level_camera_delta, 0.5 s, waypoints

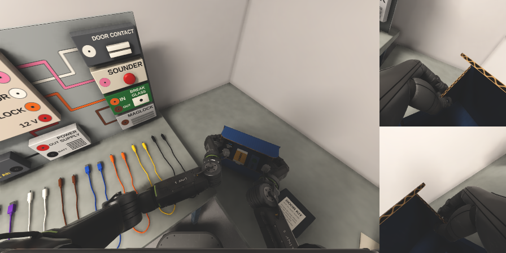R 334 532 286, 9 32 94, 100 0 -9, 1, tips 12 32 103, 18 46 106, 3 45 107, -10 47 101, -23 50 92. L 140 533 384, 71 33 63, 66 1 -75, 1, tips 12 -31 104, 18 -45 106, 3 -43 104, -11 -46 102, -23 -45 92. Base. Head 0 50. Camera 667, 0 77 64, 100 0 0

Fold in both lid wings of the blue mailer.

R498515495495496501499t501507498i499490497m500492496r500500500 L497514495497504502499t501491497i499508497m500502499l499500499 B500500500
